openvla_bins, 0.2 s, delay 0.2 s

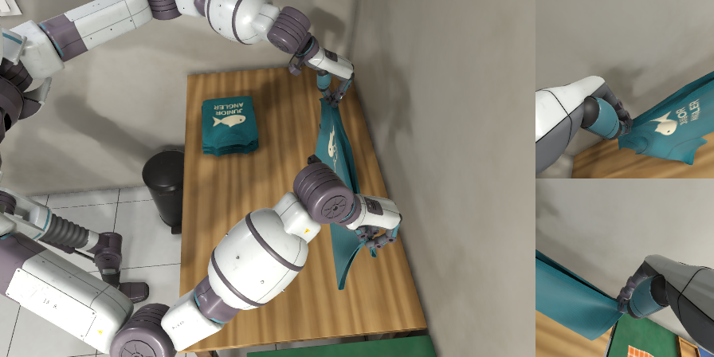R 220 126 926, 5 58 81, 100 -9 0, 0, tips 22 49 154, 31 66 156, 4 59 152. L 182 -219 1173, 7 58 81, -99 11 0, 0, tips 20 -51 153, 30 -60 154, 3 -60 154. Base. Camera 1181, -3 -58 -81

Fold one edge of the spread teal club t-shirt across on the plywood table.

135 121 119 128 128 128 0 128 128 128 128 128 128 128 128 128 135 121 119 128 128 128 0 128 128 128 128 128 128 128 128 128 128 128 128
